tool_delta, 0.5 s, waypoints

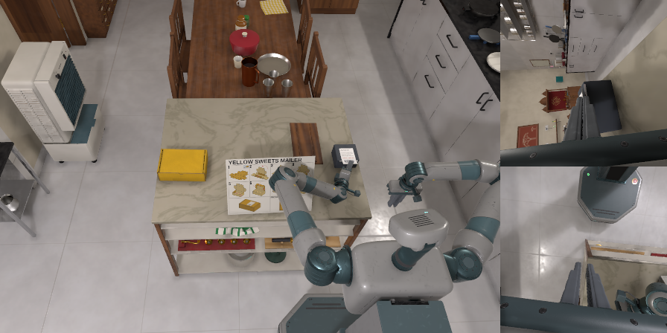R 687 1433 816, 0 100 2, -100 0 0, 12. L 575 1550 1118, 44 22 87, 1 97 -25, 0. Base. Camera 1637, 3 82 57, 100 -3 0

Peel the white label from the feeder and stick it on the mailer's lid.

R502500499500500500500 L523395441499500500499 B500500500
